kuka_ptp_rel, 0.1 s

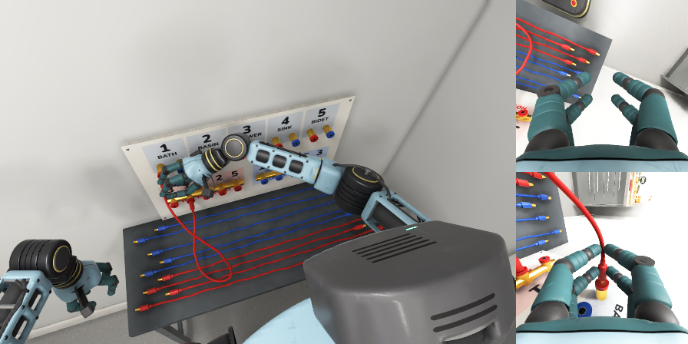R joints 72 -4 -71 57 107 -47 -51, 519 246 308, -1 89 -46, -3 46 89, 2, tips 19 -8 132, 19 10 132, -19 12 131, -19 -11 131. L joints 47 108 -54 122 98 -79 -52, 328 445 241, -1 0 -100, -36 93 0, 28, tips 19 22 131, 19 -22 131, -19 -22 131, -19 22 131. Torso joints 833. Base. Camera 53 144 970, 55 -18 -82, -29 -96 1

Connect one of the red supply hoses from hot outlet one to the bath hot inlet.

R: GRIP(0.0)
